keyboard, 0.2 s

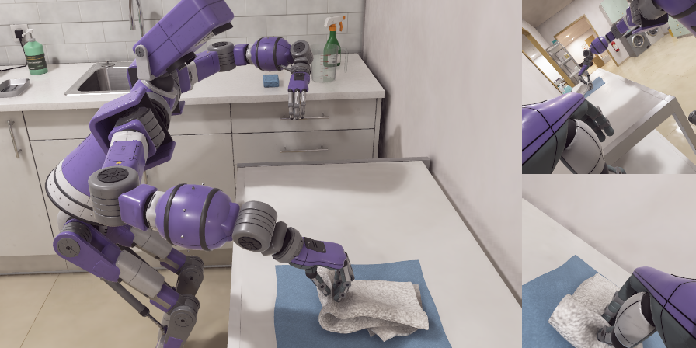R 118 657 814, 23 97 5, 97 -23 8, 4, tips 15 34 124, 20 54 126, 4 53 125, -13 49 123. L 89 598 1621, -4 97 -26, 12 26 96, 45, tips 15 -17 124, 21 -77 125, 4 -77 125, -12 -77 121. Camera 712, -1 45 89, 100 3 0

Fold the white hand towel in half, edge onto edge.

R> d6 r19 w1 x4
